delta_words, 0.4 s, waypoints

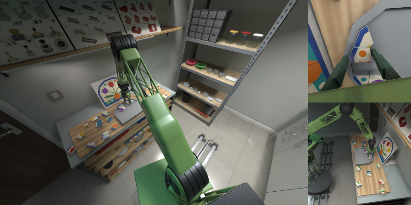R -298 808 828, 0 100 0, 82 0 -57, 66. Base. Camera 1740, 0 70 71, 100 0 0

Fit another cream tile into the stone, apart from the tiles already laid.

R right 20 up 19 away 10 cw 1 B500500500
